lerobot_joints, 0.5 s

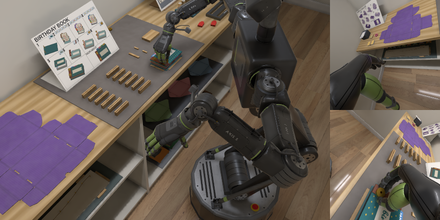R joints 101 86 -120 108 -68 42 132, 391 -355 859, 0 -1 -100, 58 82 -1, 15, tips 14 23 125, 24 55 125, 6 50 125, -10 43 56, -22 42 51. L joints 88 88 -60 119 85 -83 31, 401 390 1099, 0 -1 -100, -100 0 0, 96, tips 15 12 123, 21 -106 124, 4 -106 125, -13 -107 122, -28 -104 102. Torso joints 397. Base. Camera 415 1070 1990, -1 -69 -73, -100 3 -2
{"right_j1.pos": 100.6, "right_j2.pos": 85.9, "right_j3.pos": -120.4, "right_j4.pos": 107.8, "right_j5.pos": -67.9, "right_j6.pos": 42.3, "right_j7.pos": 131.7, "right_grip.pos": 16, "right_thumb_x.pos": 14.4, "right_thumb_y.pos": 22.6, "right_thumb_z.pos": 124.6, "right_index_x.pos": 23.9, "right_index_y.pos": 55.0, "right_index_z.pos": 125.2, "right_middle_x.pos": 5.8, "right_middle_y.pos": 50.1, "right_middle_z.pos": 124.8, "right_ring_x.pos": -9.9, "right_ring_y.pos": 42.9, "right_ring_z.pos": 55.8, "right_little_x.pos": -21.9, "right_little_y.pos": 41.9, "right_little_z.pos": 50.9, "left_j1.pos": 88.4, "left_j2.pos": 88.3, "left_j3.pos": -59.5, "left_j4.pos": 118.8, "left_j5.pos": 85.2, "left_j6.pos": -83.3, "left_j7.pos": 30.8, "left_grip.pos": 100, "left_thumb_x.pos": 15.1, "left_thumb_y.pos": 12.0, "left_thumb_z.pos": 123.1, "left_index_x.pos": 21.1, "left_index_y.pos": -105.7, "left_index_z.pos": 124.2, "left_middle_x.pos": 4.0, "left_middle_y.pos": -106.2, "left_middle_z.pos": 125.3, "left_ring_x.pos": -12.5, "left_ring_y.pos": -106.9, "left_ring_z.pos": 121.5, "left_little_x.pos": -28.1, "left_little_y.pos": -104.4, "left_little_z.pos": 102.2, "t1.pos": 397.5, "forward.pos": 0.0, "left.pos": 0.0, "turn_left.pos": 0.0}

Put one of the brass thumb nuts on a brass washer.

{"right_j1.pos": 100.2, "right_j2.pos": 89.1, "right_j3.pos": -120.4, "right_j4.pos": 113.3, "right_j5.pos": -82.3, "right_j6.pos": 36.4, "right_j7.pos": 154.2, "right_grip.pos": 0, "right_thumb_x.pos": 16.3, "right_thumb_y.pos": 37.2, "right_thumb_z.pos": 121.6, "right_index_x.pos": 22.2, "right_index_y.pos": 48.8, "right_index_z.pos": 123.0, "right_middle_x.pos": 5.6, "right_middle_y.pos": 46.2, "right_middle_z.pos": 123.1, "right_ring_x.pos": -9.9, "right_ring_y.pos": 43.2, "right_ring_z.pos": 55.5, "right_little_x.pos": -21.2, "right_little_y.pos": 41.1, "right_little_z.pos": 51.6, "left_j1.pos": 88.4, "left_j2.pos": 88.2, "left_j3.pos": -59.5, "left_j4.pos": 118.8, "left_j5.pos": 85.1, "left_j6.pos": -83.3, "left_j7.pos": 30.9, "left_grip.pos": 100, "left_thumb_x.pos": 15.1, "left_thumb_y.pos": 12.0, "left_thumb_z.pos": 123.1, "left_index_x.pos": 21.1, "left_index_y.pos": -105.7, "left_index_z.pos": 124.2, "left_middle_x.pos": 4.0, "left_middle_y.pos": -106.2, "left_middle_z.pos": 125.3, "left_ring_x.pos": -12.5, "left_ring_y.pos": -106.9, "left_ring_z.pos": 121.5, "left_little_x.pos": -28.1, "left_little_y.pos": -104.4, "left_little_z.pos": 102.2, "t1.pos": 397.4, "forward.pos": 0.2, "left.pos": 0.1, "turn_left.pos": 0.0}
